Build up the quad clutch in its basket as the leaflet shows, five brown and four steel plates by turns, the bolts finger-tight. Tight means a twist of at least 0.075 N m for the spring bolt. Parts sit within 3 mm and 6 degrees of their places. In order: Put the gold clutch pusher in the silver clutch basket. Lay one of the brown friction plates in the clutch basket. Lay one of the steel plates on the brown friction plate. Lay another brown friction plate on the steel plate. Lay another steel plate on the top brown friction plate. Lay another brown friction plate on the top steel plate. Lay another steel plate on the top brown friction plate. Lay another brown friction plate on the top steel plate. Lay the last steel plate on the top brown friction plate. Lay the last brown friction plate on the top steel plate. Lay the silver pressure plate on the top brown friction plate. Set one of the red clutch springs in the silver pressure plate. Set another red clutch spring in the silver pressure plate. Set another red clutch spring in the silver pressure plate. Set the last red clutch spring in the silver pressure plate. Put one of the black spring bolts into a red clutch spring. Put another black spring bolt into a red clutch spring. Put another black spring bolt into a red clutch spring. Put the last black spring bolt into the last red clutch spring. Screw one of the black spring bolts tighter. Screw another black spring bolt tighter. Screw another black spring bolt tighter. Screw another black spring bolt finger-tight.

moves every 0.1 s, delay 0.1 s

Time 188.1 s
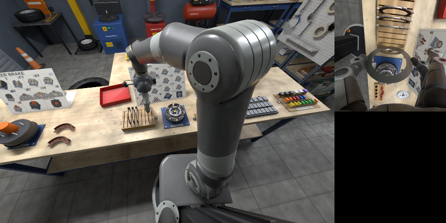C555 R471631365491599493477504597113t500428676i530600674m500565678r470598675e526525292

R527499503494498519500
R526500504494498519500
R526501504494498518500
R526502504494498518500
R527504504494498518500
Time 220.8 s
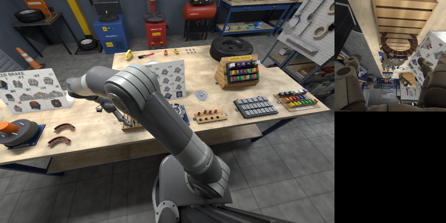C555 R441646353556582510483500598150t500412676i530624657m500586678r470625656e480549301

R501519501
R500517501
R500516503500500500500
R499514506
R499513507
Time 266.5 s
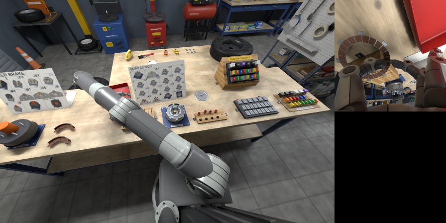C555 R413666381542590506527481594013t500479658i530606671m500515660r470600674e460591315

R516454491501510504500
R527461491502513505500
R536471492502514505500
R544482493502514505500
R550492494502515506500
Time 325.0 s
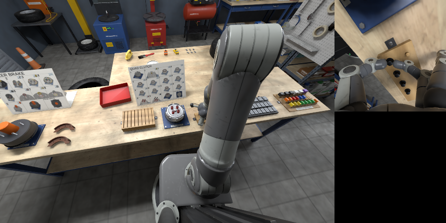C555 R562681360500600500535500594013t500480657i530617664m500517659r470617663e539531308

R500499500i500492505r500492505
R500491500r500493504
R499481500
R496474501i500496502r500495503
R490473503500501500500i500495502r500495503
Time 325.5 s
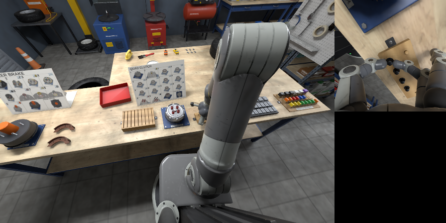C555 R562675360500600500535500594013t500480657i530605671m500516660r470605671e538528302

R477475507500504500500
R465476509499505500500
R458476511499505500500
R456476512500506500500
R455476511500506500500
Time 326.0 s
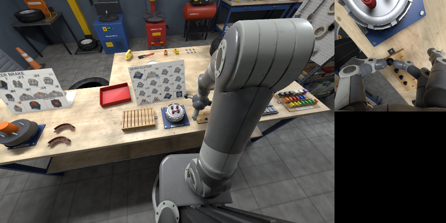C555 R545661365500600500543500590013t500480658i530600673m500516660r470601674e534525292

R454476511500506500500
R454478512499506500500
R453482513499506501500
R454490512500506501500
R457499511500506501500
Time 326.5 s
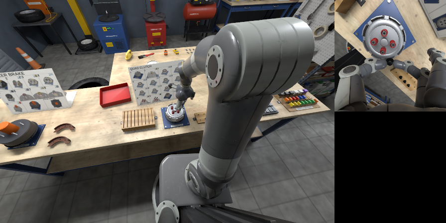C555 R520650371500600500553500585013t500480658i530601673m500516660r470601674e528525291

R471509507500504501500
R487515504
R497511501
hold
hold
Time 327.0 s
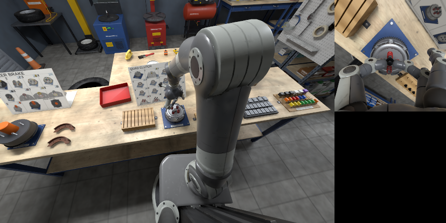C555 R509654374500600500557500582013t500480658i530601673m500516660r470601674e524527296

hold
R501504501500501500500
R501507501
R501508500
R500507500
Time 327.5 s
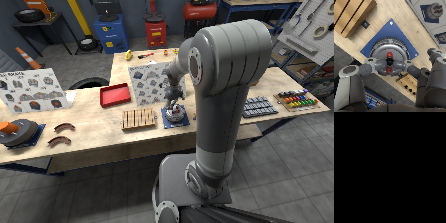C555 R509656374500600500558500581013t500480658i530601673m500516660r470601674e524527297

R500504500
hold
hold
Rt500502499m500498499
R501500500500500499500t500499500m500499500
Rt500498500m500502500
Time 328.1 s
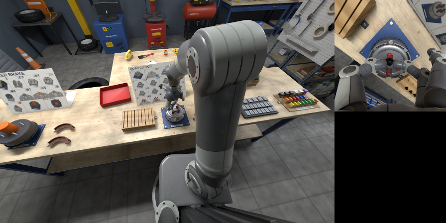C555 R509658374500600500558500581013t500480658i530601673m500516659r470601674e523528298

Rt500497500m500503500
R500500500t500494500i500504498m500507500r500504498
Ri500513493r500514491
Rt500497500i500518489r500516490
Ri500516489m500502500r500515489
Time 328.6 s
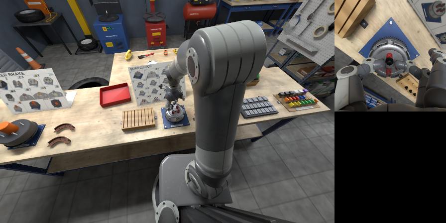C555 R510658374500600500558500581025t500474658i530609669m500522659r470609669e523528298

Ri500511492r500511491
Ri500506495r500505496
Ri500503497r500509492
Ri500502498r500505496
Ri500504496r500503497
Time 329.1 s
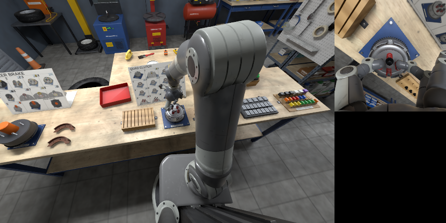C555 R510658374500600500558500581027t500474658i530622660m500524660r470622660e523528298

hold
hold
R501489500r500504497
R504478499i500503497r500503497
R520479496500498500500t500503499i500502498m500497499r500501499
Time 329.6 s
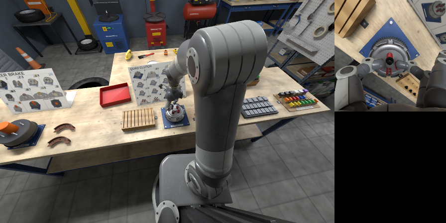C555 R510656374500600500558500581027t500474658i530622660m500524660r470622659e524527296

R537487493500495500500t500501500i500503497m500500501r500501499
R546498491500494501500t500503499i500503498m500496499r500498501
R549506491500494500500t500499501i500504496m500501501r500501499
R549513490499495500500t500500501m500500501r500501499
R548516491499495500500m500501501
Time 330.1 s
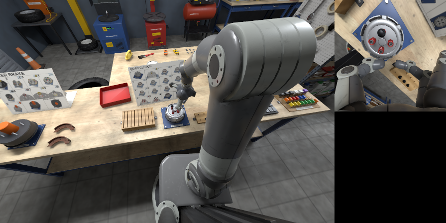C555 R531652370500600500550500587023t500475658i530623658m500522660r470624657e532524290

R548518491500494500500
R548518491500494499500
R548519490500495499500
R547519491500495500500
R545518491500495500500
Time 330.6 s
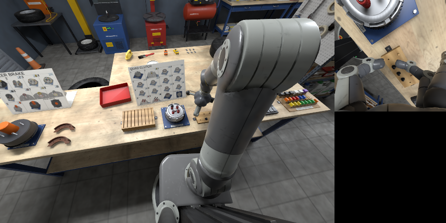C555 R555661365499600500541501591024t500475658i530624657m500522660r470624657e537525295

R541517491500495499500
R527517494501497499500
R513516497
R504510499e498504510
Re496502504
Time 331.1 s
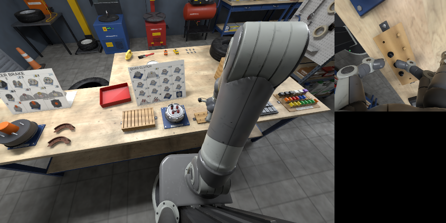C555 R573671361499600500535500594024t500475658i530624657m500522660r470624657e542529304

R499500500
R500500500500500500500
hold
hold
R499501500500494500500
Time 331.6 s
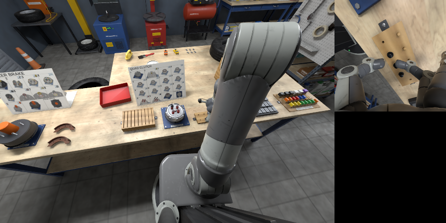C555 R573671362499600500535500594024t500475658i530624657m500522660r470624657e541529304

R500502500500488500500
R500503500500484500500
R500503500500483500500
R500503500500483500500
R500503500500482500500
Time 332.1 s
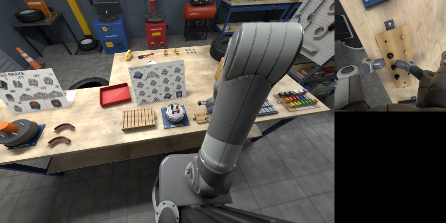C555 R573673362499600500513500599024t500475658i530624657m500522660r470624657e543529304

R500504500500482500500
R500504500500483500500
R500503501500483500500
R500503501500483500500
R500503500500483500500
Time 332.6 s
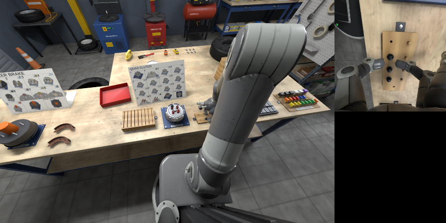C555 R573675362500600499479500598024t500475658i530624657m500522660r470624657e545530305

R500503500500483500500
R499503500500483500500
R500504500501483500500
R500505500500484500500
R500506500500486500500
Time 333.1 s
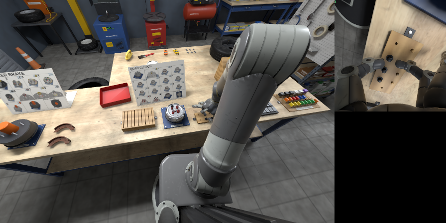C555 R573677362500600500448500585024t500475658i530624657m500522660r470625657e548530306

R500509501500491500500
R500512500
R500508500
hold
hold
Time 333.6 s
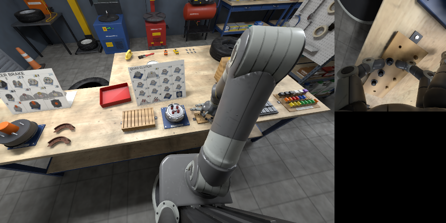C555 R573681362500600499437500577023t500475658i530624657m500522660r470625657e549532309

Rt500504500m500496500
Rt500505500m500495500
hold
Rt500504500m500495500
Rm500496500
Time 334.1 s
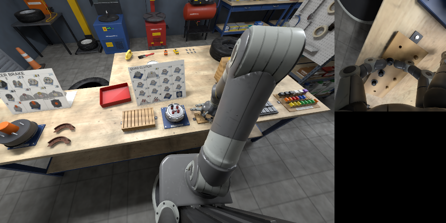C555 R573681362500600500437500577015t500479658i530624657m500518660r470625657e549532309

Rt500499500m500499500
Rt500500499i500499501m500498499r500499501
Rt500501499i500494505m500496498r500494505
Ri500493506r500493506
Rt500503499i500492506m500495498r500492506
Ri500492506r500492506
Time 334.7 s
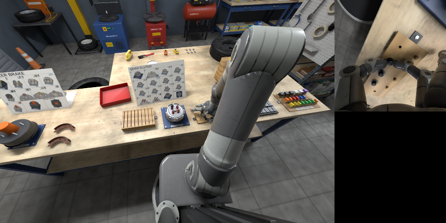C555 R573681362500600500437500577013t500480658i530618662m500516660r470618662e549532309

Ri500492506r500492506
Ri500492505r500492505
R500499500i500492505r500492505
R500491500i500492505r500492505
R499481500i500493504r500493504
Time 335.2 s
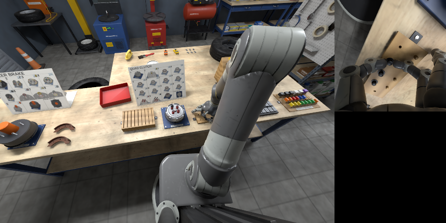C555 R573679362500600499437500577013t500480658i530605671m500516660r470606671e549531308

R496475500500503500500
R491475501500506500500
R484479502500511500500
R479482502500515500500
R476484502500517500500
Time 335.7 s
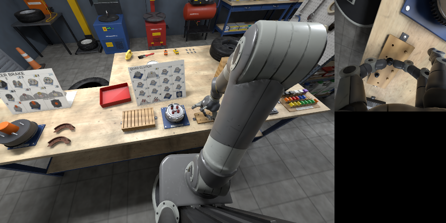C555 R568668363500600500447500585013t500480658i530601673m500516660r470601673e545527300

R475486502500518500500
R475487502499518500500
R475487502499517500500
R475486502500517500500
R475486502500518500500
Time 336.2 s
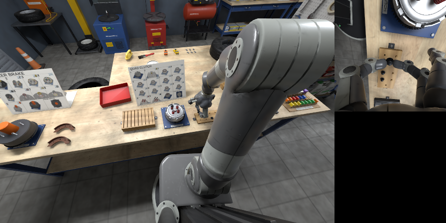C555 R553659364501600500482500598013t500480658i530601673m500516660r470601673e539524291

R475487502500518501500
R475487502500517501500
R475487502500517500500
R475487502500517500500
R475489502500517501500
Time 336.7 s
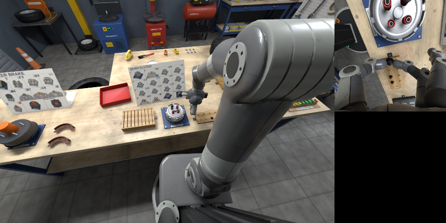C555 R540653365501600500513500599013t500480658i530601673m500516660r470601673e536523287

R476491502500517501500
R475494502499518500500
R475497502499517500500
R475500502500517500500
R477503502500516501500
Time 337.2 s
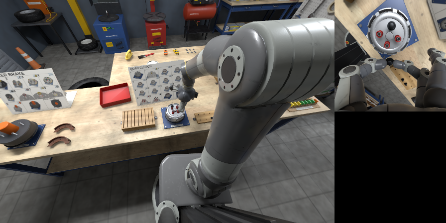C555 R526649366500600499545500589013t500480658i530601673m500516660r470601673e534523286

R484510501500511501500
R492515501500506500500
R497511500
hold
hold
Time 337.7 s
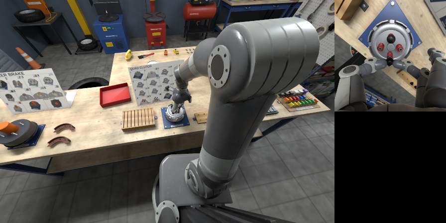C555 R520654366500600499558501582013t500480658i530601673m500516660r470601673e531524290

hold
R500503501501500501500
R501506501
R501508500
R500507500
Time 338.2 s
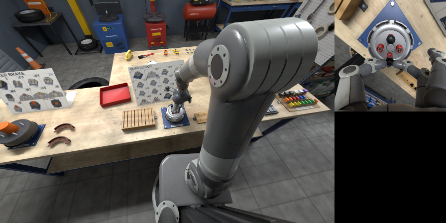C555 R520656367499600500557500582013t500480658i530601673m500516660r470601673e531524290

R500504500501501500500
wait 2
Rm500496499r500499501
Rt500501500m500499500r500499500
Rt500499500m500501500r500500499
Rt500498500m500502500r500501499
Rt500496500m500504500r500501500
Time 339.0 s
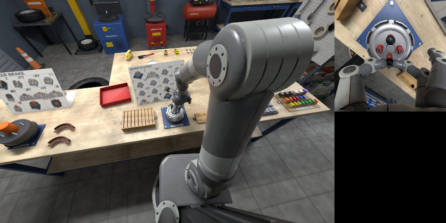C555 R520657367499600501558500581014t500479658i530601673m500516660r470600673e531524291

Rt500494500i500507496m500507500r500507497
Rt500496500i500514492m500506500r500512493
Ri500515490r500515490
Ri500514490m500502500r500514490
Ri500510492r500511492
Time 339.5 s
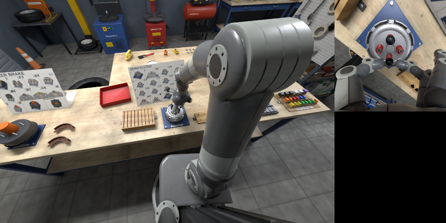C555 R520657367499600501558500581026t500474658i530615665m500523660r470614665e531524291

Ri500507494r500507494
Ri500504497r500504497
Rr500502498
Ri500501499
hold
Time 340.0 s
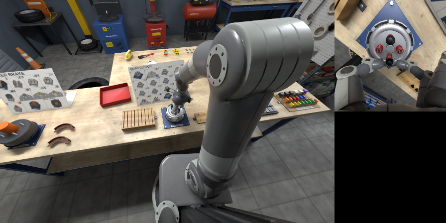C555 R520657367499600501558500581027t500474658i530625657m500524660r470622659e531524291

R500498500
R501488500500499500500i500504497
R504478500500497500500i500503497m500499500
R514480499499492500500t500502499i500502498m500496499r500503497
R524488499499486500500t500501500i500501499m500499500r500505496
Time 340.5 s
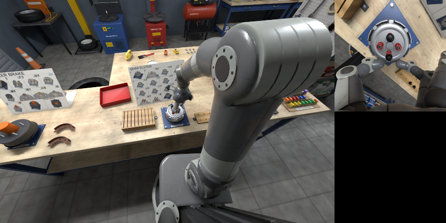C555 R522651367499600501555499584026t500474658i530624658m500523660r470620661e532523288

R530496499500483500500t500503499i500499501m500497499r500504496
R531500498500482499500t500501500i500501500m500501500r500505496
R531504498499482499500r500505496
R531507499499482500500
R531509499500482500500r500503497
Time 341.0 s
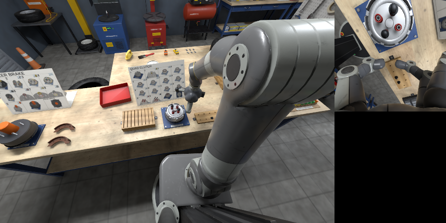C555 R538650366499600500525500597023t500475658i530625657m500522660r470623658e536523286

R531510499500482500500r500501499
R531511499500482499500
R531512499500482499500
R531512498500482500500
R531512499500482500500
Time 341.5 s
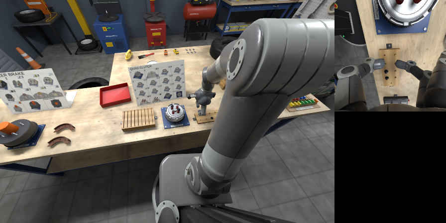C555 R557657365499600500486500599024t500475658i530624658m500522660r470625657e540524292

R532511499500482499500
R531511499500482499500
R531512498500482500500
R531512498500482500500
R531512499501482499500
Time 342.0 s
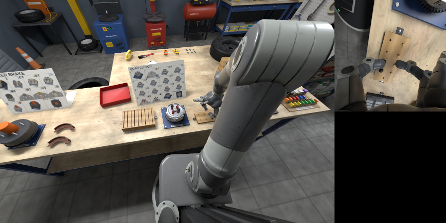C555 R574664364499600499453501588024t500475658i530624658m500522660r470625657e546527299

R529513499501483499500
R521515499500488499500
R512516499500493500500
R504510500500497500500
R501503500
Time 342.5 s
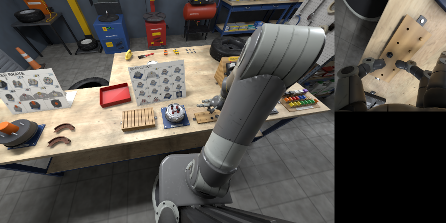C555 R584671364499600499436500577024t500475658i530624658m500522660r470625657e551530304

hold
hold
R500508500
R500515500501501499500
R500518500
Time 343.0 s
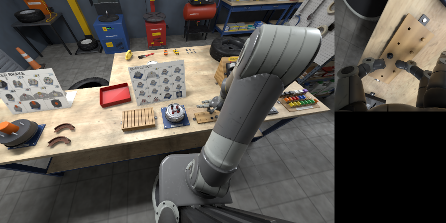C555 R584675364500600500436501577024t500475658i530624658m500522660r470625657e552531307

R500516500
R500513500
R500511500
R500506500
R500502500500501500500
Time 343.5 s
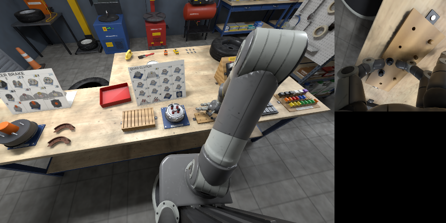C555 R584681364501600500437500577023t500476657i530624658m500522659r470625657e554534311

Rm500500501
Rt500504501m500497501
Rm500496501
Rt500504500m500496500
Rt500504500m500495500
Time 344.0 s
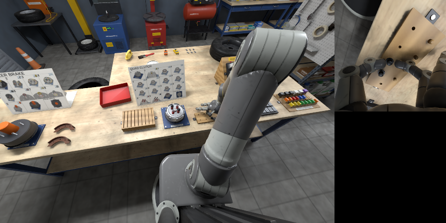C555 R584681364501600500437500578018t500478658i530624658m500520660r470625657e554534311

Rm500495500
Rt500503500
Rt500499500m500499500r500499501
Rt500501499i500498501m500496498r500496504
Rt500501498i500494505r500493506
Rt500503499i500492506m500495498r500493506
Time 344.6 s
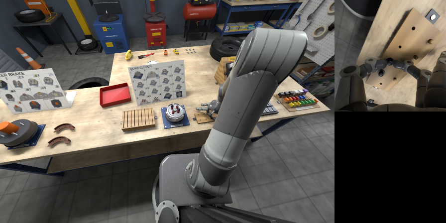C555 R584681364501600500437500578013t500480658i530623659m500516660r470624658e554534311

Ri500495504r500492506
Ri500497502r500492506
Rr500492506
R500499500r500492505
R500491500
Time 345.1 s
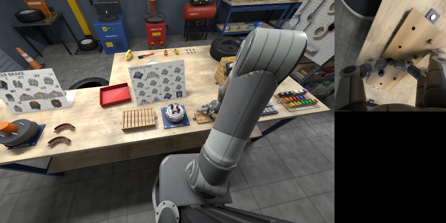C555 R584681364501600500437500578013t500480658i530608670m500516660r470611668e553534311

R499481500
R495475500500499500500i500503498r500496502
R489474502500498500500r500495503
R476476504500497500500
R464479506500496500500
